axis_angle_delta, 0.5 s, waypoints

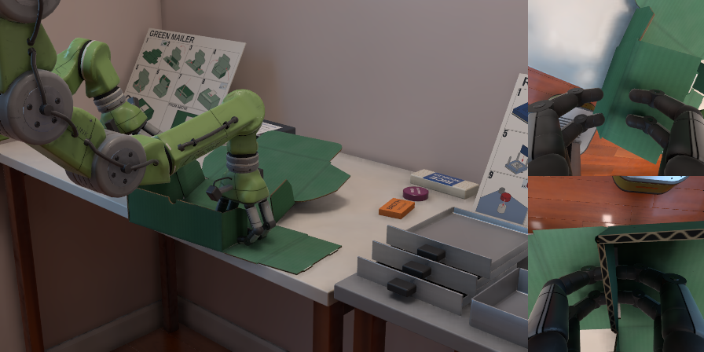R 518 -171 778, 1 0 -100, -10 100 0, 0, tips 18 -8 128, 18 6 128, -18 6 128, -18 -5 128. L 484 77 874, 32 -25 -92, 43 -82 37, 30, tips 18 23 130, 18 -23 131, -18 -22 130, -18 21 129. Base. Camera -405 -1137 1373, 67 66 -33, 70 -71 -1

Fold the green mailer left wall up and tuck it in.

right position: -0.2 0.0 -0.8; rotation: -0.06 0.98 0.17 0.5; gripper: 0.1; thumb: 0.0 0.6 -0.3; index: 0.0 -1.0 -0.5; middle: 0.0 -1.1 -0.6; ring: 0.0 1.1 -0.6
left position: 2.4 -1.1 -1.1; rotation: 0.23 -0.29 -0.93 21.1; gripper: 3.0; index: 0.0 0.0 0.0; middle: 0.0 0.0 0.0; ring: 0.0 0.6 0.3
base: 0.0 0.0 0.0
